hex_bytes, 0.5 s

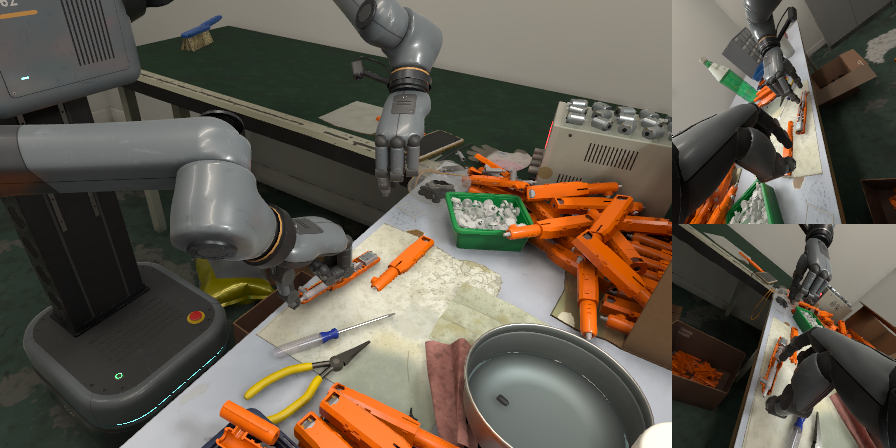R -18 405 443, 10 99 12, 74 -16 65, 38, tips 17 9 123, 27 83 125, 6 44 75, -13 40 66. L 95 352 614, 8 99 -12, 25 10 96, 4, tips 17 -32 124, 25 -61 124, 6 -44 75, -13 -40 67. Camera 1192, 1 57 82, 100 -2 0

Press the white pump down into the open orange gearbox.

80E82873D8087DB9159BE800800800800800800800800800800800800800800800800800800F50800800800800800800800800800800800800
